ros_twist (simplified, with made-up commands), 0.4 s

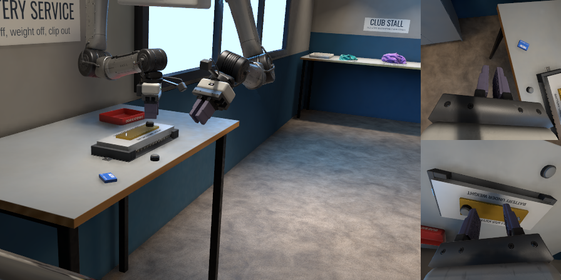R 248 62 112, 0 0 -100, 95 30 0, 46. L 493 302 179, 64 -31 -71, -44 -90 0, 12. Base. Camera 1587 646 442, -93 -26 -27, -29 96 5

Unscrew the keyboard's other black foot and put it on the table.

right_twist: {linear: {x: -0.123, y: -0.067, z: 0.001}, angular: {x: 0.02, y: 0.00, z: -1.63}}
right_gripper: {position: 0.046}
left_twist: {linear: {x: 0.000, y: 0.000, z: 0.000}, angular: {x: 0.00, y: 0.00, z: 0.00}}
left_gripper: {position: 0.012}
cmd_vel: {linear: {x: 0.000, y: 0.000}, angular: {z: 0.000}}
